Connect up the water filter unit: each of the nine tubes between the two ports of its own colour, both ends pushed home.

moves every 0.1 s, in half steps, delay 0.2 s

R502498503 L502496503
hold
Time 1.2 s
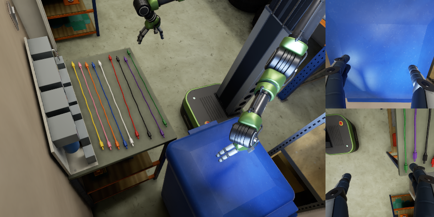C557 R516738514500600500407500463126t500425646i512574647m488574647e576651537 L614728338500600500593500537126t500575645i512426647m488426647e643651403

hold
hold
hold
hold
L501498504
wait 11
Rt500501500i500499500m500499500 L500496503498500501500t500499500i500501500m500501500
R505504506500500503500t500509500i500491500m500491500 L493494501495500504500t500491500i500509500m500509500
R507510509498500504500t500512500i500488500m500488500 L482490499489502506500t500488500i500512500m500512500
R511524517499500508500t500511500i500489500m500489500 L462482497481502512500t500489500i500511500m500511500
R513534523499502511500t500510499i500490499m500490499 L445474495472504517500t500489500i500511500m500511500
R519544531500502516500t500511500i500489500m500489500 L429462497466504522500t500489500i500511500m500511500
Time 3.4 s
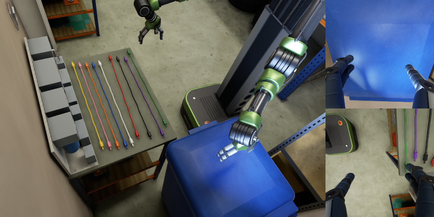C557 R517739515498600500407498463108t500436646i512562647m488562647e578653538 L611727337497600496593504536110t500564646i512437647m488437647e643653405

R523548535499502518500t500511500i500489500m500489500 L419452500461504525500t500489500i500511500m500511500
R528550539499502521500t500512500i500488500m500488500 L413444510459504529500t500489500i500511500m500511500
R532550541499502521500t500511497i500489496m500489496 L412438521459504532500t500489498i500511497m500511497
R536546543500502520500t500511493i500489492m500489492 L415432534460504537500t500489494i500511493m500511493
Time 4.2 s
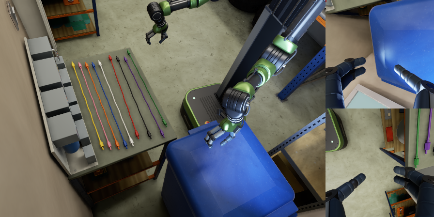C557 R525754526479598500408480465050t500465634i512533634m488533634e598669548 L585709341466584457586546522053t500536635i512466635m488466635e646666425

R555522544503502513500t500510499 L456464629480504536500t500490498i500509499m500509499
R557518544503502510500t500506499i500494499m500494499 L475492639489504529500t500494500i500505500m500505500
R557514544503502510500t500506500i500495500m500495500 L493518643499502521500t500495500i500505500m500505500
R559510543503502508500t500504498i500497499m500497499 L511544637507502512500t500497499i500502499m500502499
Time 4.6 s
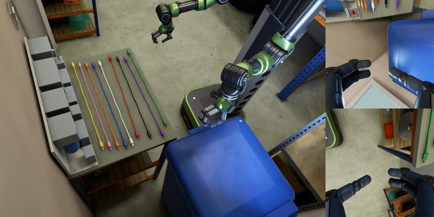C557 R533758533472596501410474466030t500476630i512523631m488523631e612675553 L576702360450570448576564514031t500524630i512477631m488477631e655674440

R559506540503502508500t500512493i500491496m500491496 L524564631511502504500t500489494i500509496m500509496
R560504537505502506500t500504498i500497499m500497499 L536576620513500497500t500496498i500503499m500503499
R560502537504502505500t500509495i500492497m500492497 L545586615515500493500t500489494i500509497m500509497
R561500539504502505500t500495504i500503502m500503502 L553590606516500488500t500504503i500498502m500498502
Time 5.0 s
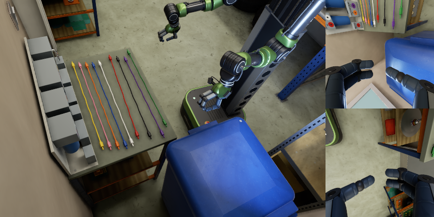C557 R542760540468595503411470466014t500485625i512516628m488516628e624678557 L578711381447570451573567516017t500517626i512483629m488483629e666678451

R562496537504502505500i500503502m500503502 L561594600516500485500
R562494537505502503500 L567594595516498482500t500506504
R563492535 L575594591515498480500i500498501m500498501
R563490535506504501500 L579592588514498479500
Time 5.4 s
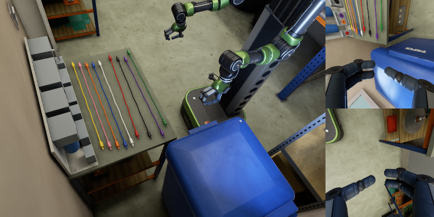C557 R551760546465594505411469466020t500481629i512518630m488518630e635679561 L587726398453577457577560522021t500519629i512482630m488482630e676679458

R563488535 L585590586514498479500
R563486535506504501500 L590586582514498476500
R562484533 L595582578514498476500
R558484531506502501500 L594576571511498476500
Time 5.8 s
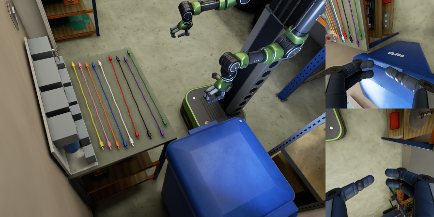C557 R561758551465593508411469467021t500480629i512519630m488519630e645678564 L600741412463585463583548527022t500520629i512481630m488481630e685678462

R552484528 L589568562510498477500
R542488521 L574552549506498482500
R531490514503502500500 L554536534506500488500
R517494509 L532520521504500492500
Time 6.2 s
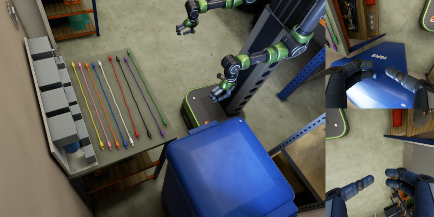C557 R570756556465593511411470467021t500480629i512519630m488519630e654677566 L614752422474591467588536530022t500520629i512481630m488481630e692677464

hold
hold
L503500500
hold
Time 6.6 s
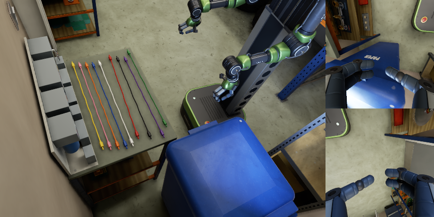C557 R572755557465593512410470467021t500480629i512519630m488519630e656677567 L618755425477592469589532531022t500520629i512481630m488481630e694677465

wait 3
R503498500 L503498500
hold
hold
R503500500
hold
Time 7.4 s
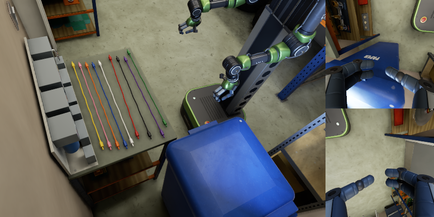C557 R572755557465593512410470467021t500480629i512519630m488519630e656677567 L618755425477592469589532531022t500520629i512481630m488481630e694677465

hold
B502500500
B507500501
B514500502
B522501502
B530501503
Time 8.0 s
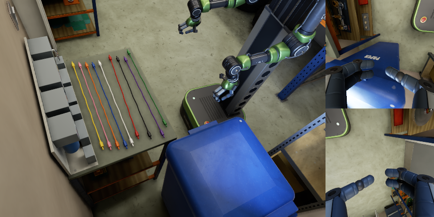C557 R570755556464593511410470467021t500480629i512519630m488519630e654677566 L617754424477592469589533531022t500520629i512481630m488481630e692677464

B538501504
B544501505
B549502505
B554502506
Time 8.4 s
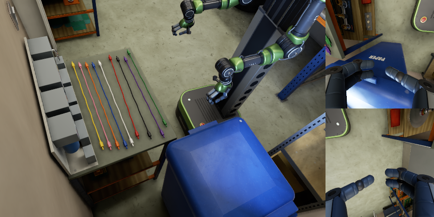C557 R556755549464593511411470466021t500480629i512519630m488519630e640677560 L603754417478592469589533532022t500520629i512481630m488481630e678677458

B558502507
B561502507
B564502507
B566502507
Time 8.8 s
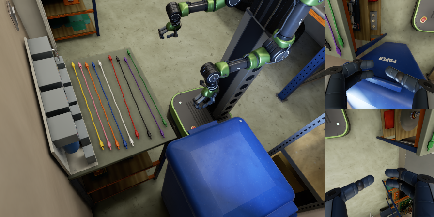C557 R533755537464593510411470465021t500480629i512519630m488519630e617677550 L584755407478592468588532534022t500520629i512481630m488481630e658677449

B566503507
B566503507
B565502507
B562502507
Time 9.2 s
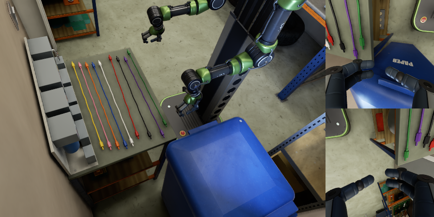C557 R507755523464593510412470463021t500480629i512519630m488519630e591677537 L560755393479592468588532536022t500520629i512481630m488481630e634677437

B558502506
B555502506
B550501506
B544501505
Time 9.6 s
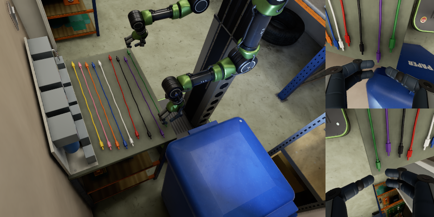C557 R484755509464593509413470461021t500480629i512519630m488519630e568677526 L540755381480592467587532537022t500520629i512481630m488481630e613677426

B538501504
B531501503
B524501503
B516501502
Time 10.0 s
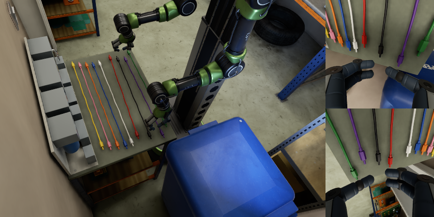C557 R469755501464593509413470460021t500480629i512519630m488519630e553677518 L526755373480592467587532538022t500520629i512481630m488481630e599677419

B509500501
hold
hold
hold
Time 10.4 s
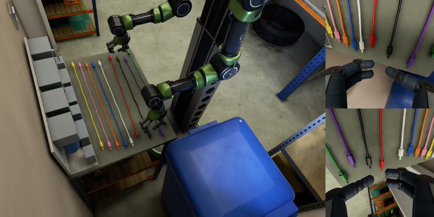C557 R465755498464593509413470460021t500480629i512519630m488519630e549677516 L523755371480592467586532539022t500520629i512481631m488481630e595677417

hold
hold
hold
hold
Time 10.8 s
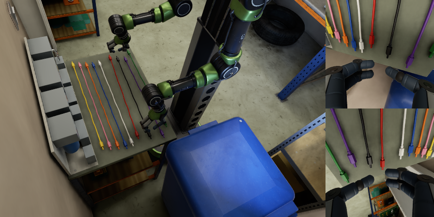C557 R466755498464593509413470460021t500480629i512519630m488519630e549677516 L523755371480592467586532539022t500520629i512481630m488481630e595677417

hold
hold
R504512499502500496500 L501512504502502496500
R508528497504502489500 L499526508506506488500
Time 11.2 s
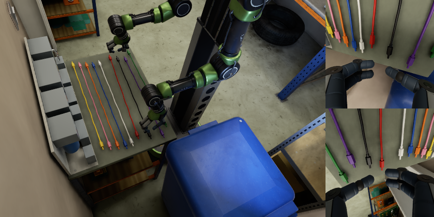C557 R465755498464593509413470460021t500480629i512519630m488519630e548677516 L523755371480592467586532539022t500520629i512481630m488481630e595677417

R512550493507504479500 L497548515508510478500
R513566490509504473500 L495564519511512471500
R514572489511504471500 L495572519512514470500
R511570491509504475500 L495572517512512473500
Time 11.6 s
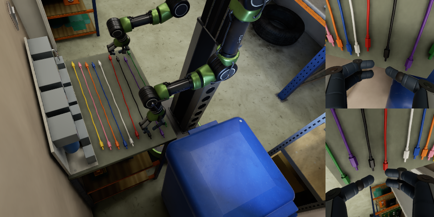C557 R467761497472595512411479460021t500480629i512519630m488519630e543678514 L523761373488595471590523536022t500520629i512481630m488481630e589678414

R509558495505502483500 L497560512508508481500
R509546498 L502548509504504489500
R506528501 L504530505
R504514502502500499500
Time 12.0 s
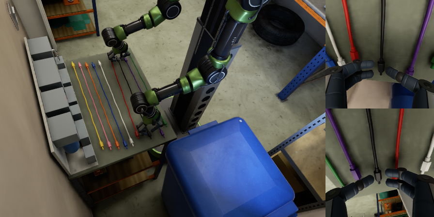C557 R468772496483597516408491461021t500480629i512519630m488519630e534679510 L522772375498597476594510532022t500520629i512481631m488481631e580679410

hold
R500500500
Lt500501501
hold
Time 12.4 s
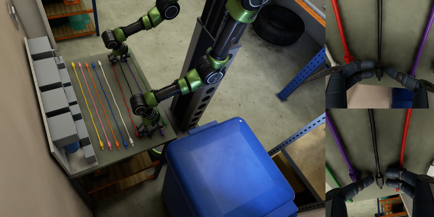C557 R469773496484597517408491461021t500481629i512519630m488519630e533679510 L522773375499597477594509532021t500519629i512481631m488481631e578679410

hold
R501502502t500503500i500496500m500496500 L500500497t500497501i500504500m500504500
R502504503t500504500i500495500m500495500 L501502494t500496501i500505500m500505500
Rt500504500 Lt500496500i500505500m500505500
Rt500504501i500495500m500495500 L502502496t500495500i500505500m500505500
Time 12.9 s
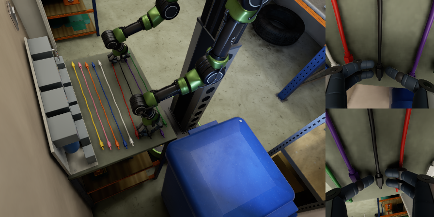C557 R469773496484597517408492461018t500482629i512517630m488517630e533679510 L522773375499597477594509532019t500518629i512483631m488483631e578679410

Rt500504501i500495500m500495500 Lt500496500i500505500m500505500
Rt500499501i500495500m500500501 Lt500498501i500505500m500505500
R500502500t500499500i500499500m500499499 Lt500496498i500503498m500504498
R500500500t500509494i500494496m500492495 L500500500t500486490i500510493m500511493
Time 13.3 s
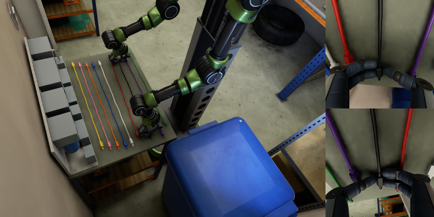C557 R469773497484597517408492461009t500486629i512512631m488513631e533679510 L522773375499597477594509532010t500514629i512487631m488487631e578679409

R503492500500500503500t500511494i500493496 L502492499500500503500t500477481i500519487m500519487
R503480500498500504500 L501478502498502504500t500476480i500520487m500520486
R503470500498498507500i500493496m500492496 L504468502498502507500t500479483
R503466500496498508500t500509495i500492496m500491496 L504466502t500480485
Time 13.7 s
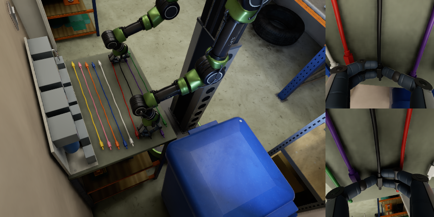C557 R469773497483597517408491461007t500487628i512511630m488512630e534679510 L522773374498597477594509532005t500510626i512488630m488488631e579679410

R504474502t500510494i500492495m500491495 L503474500
R503484500i500491495m500490495 L501486502500500503500
hold
Rt500511493
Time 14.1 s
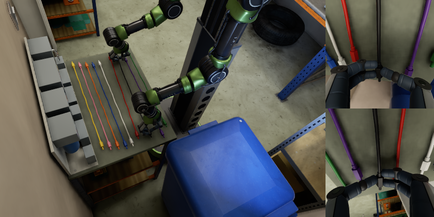C557 R469769497480597515409487460007t500488627i512511630m488512631e538678512 L522768375495597476594512531005t500510626i512488630m488488631e582679411

Ri500490494m500489494
hold
Rt500512493i500489494
Rm500488493
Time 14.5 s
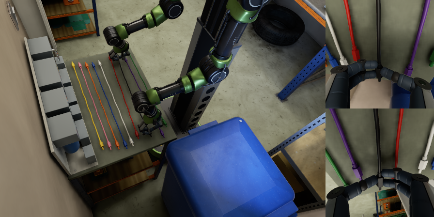C557 R469768496480597515409487460006t500488627i512511630m488512631e538678512 L522768375495597476594513531005t500510626i512488630m488488631e583679411

R501494502497498500500 L503492500501500502500
R503482500493492501500t500513492i500488492m500487492 L501482502503502508500
R503464500484486502500 L501464502508502514500
R504446499477478506500 L502448503513502520500
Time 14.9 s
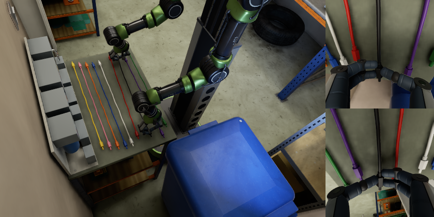C557 R469768496480597514409487460005t500489626i512511631m488512631e538678512 L522768375494597476594513531005t500510626i512488630m488488631e584679412

R506432498472472507500t500514491i500486492m500486492 L503432508514506524500
R509424495472466509500 L502424509513512526500
R510422490477462513500t500514490i500486491m500485491 L498422514507520525500
R512424486482458516500 L496424518500530523500
